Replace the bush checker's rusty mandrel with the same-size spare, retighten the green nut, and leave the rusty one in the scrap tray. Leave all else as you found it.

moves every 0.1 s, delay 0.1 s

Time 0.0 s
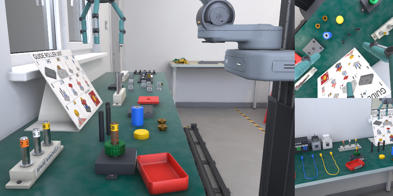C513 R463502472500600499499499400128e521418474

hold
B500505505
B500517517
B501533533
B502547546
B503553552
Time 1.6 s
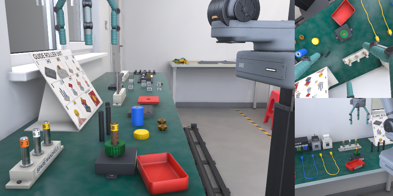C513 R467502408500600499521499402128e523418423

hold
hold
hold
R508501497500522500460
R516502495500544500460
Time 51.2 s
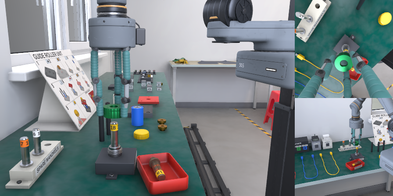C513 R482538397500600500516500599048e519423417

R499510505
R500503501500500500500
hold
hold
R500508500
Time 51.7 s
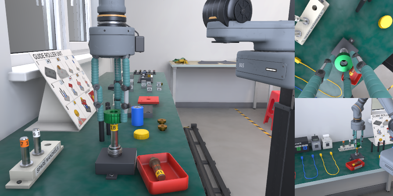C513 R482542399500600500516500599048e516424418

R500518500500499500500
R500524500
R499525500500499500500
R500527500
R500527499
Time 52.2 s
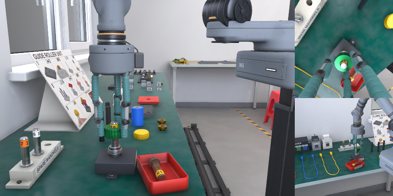C513 R481553399500600500514500599048e511429416

R500521499
R500513500
R500506500
hold
R500502500
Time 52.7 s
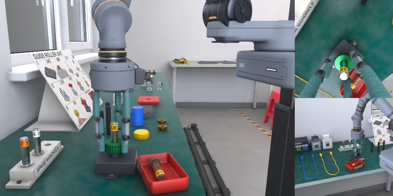C513 R482561399500600500514500599048e507436413

hold
R500502500500503500500
R500502500500523500500
R500502500500544500500
R500502500500554500500
R500502500500556500500
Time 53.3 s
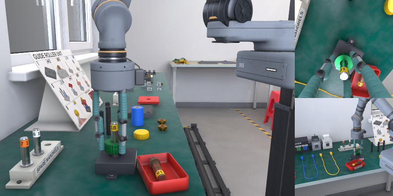C513 R482561399500600500545500589048e506435413

R500502500500556500500
R500502500500556501500
R500502500500556501500
R500502500500556501500
R500502500500556501500
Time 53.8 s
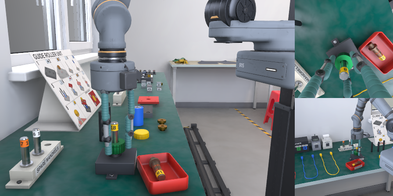C513 R482561399500600500600500506048e506435411

R500502500500556501500
R500502500500556501500e501500492
R500502500500555501500
R500502500500556501500
R500502500500556501500
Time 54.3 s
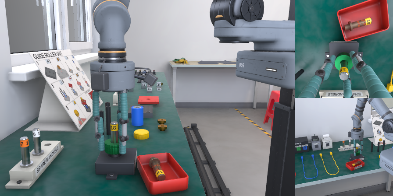C513 R481561399500600500557500418048e506434409

R500502500500556501500
R500502501501556501500
R500502501501556500500
R500502501500556500500
R500502501501556501500
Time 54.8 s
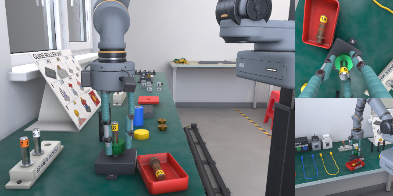C513 R481561399500600500458500409048e507435407

R500502501501556500500
R500502501501557500500
R500502501501556500500
R500502501501556500500
R501502501501556500500
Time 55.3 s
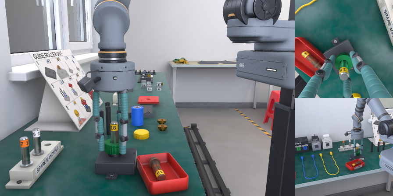C513 R481561399500600500401500490048e509436406

R501502501501556500500
R501502501500552500500
R501502501500533500500
R501502501501513500500
hold
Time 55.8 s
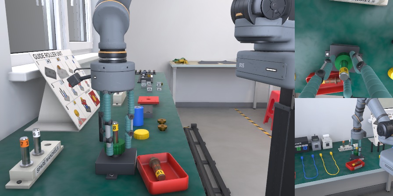C513 R481561399500600500429500571048e511436404

hold
R500500500500500500500
hold
hold
hold
R500500500500500500510
R500500500500500500507
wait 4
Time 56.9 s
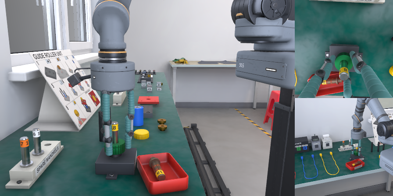C513 R481561399500600500431500573049e511436404

hold
hold
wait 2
R501501501501477500504
R501502501501454500500
R500501501500445500500
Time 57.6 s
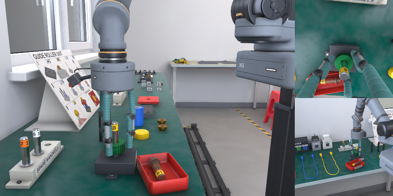C513 R481561399500600500422500563057e511436404

R500500500500444499500
R500500500500444499500
R500500500500444500500
R500500500499445500500
R500500500500445499500
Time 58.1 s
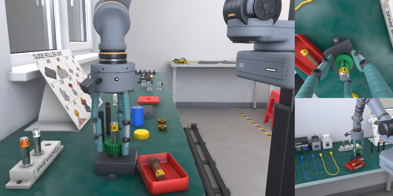C513 R481561399500600501406500465059e509435405

R499500500500444499500
R500500499500444500500
R500500500500445500500
R500499500500445499500
R499499500500444499500
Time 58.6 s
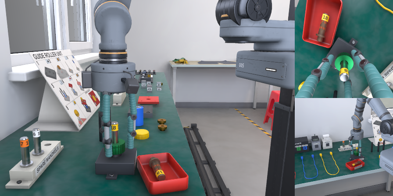C513 R482561399500600501483500401059e507435407

R500500500500444500500
R500500500500445500500
R500500500500445499500
R500500500500445499500
R500500500500444499500
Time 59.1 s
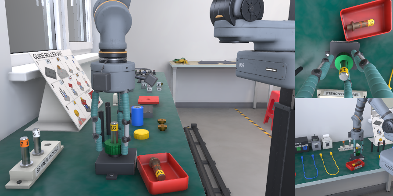C513 R481561399500600501577501436059e506435409

R500500500500444500500
R500500500500445500500
R500500500500445499500
R499500500500448499479
R500500500500467500500
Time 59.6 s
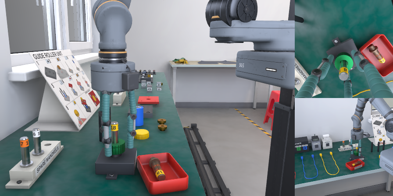C513 R481561399500600500594500534059e506435411

R500500500500487500500
hold
R500500501500504500500
R500500501500524500500
R500500501500545500500
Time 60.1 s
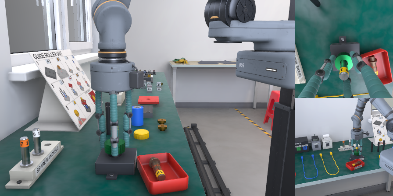C513 R481561399500600500581500559048e506435411

R500500501500554500500
R500500500500556501500
R500500500500556501500
R500500500500556501500
R500500501500555501500
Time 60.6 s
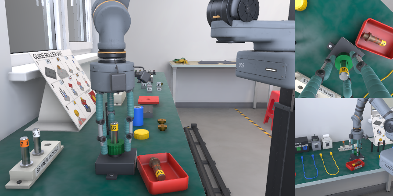C513 R481561399500600500595500468048e506435410

R500500501500555501500
R500500500500556501500
R500500500500556501500
R500500500500556501500
R500500500501556501500
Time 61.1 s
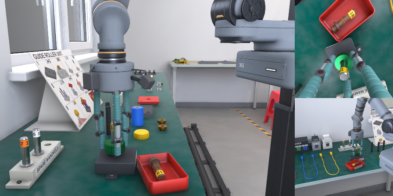C513 R481561399501600500521500402048e506435408

R500500500501556501500
R500500500501555501500
R500500500501555501500
R500500500501556500500
R500500501501556500500
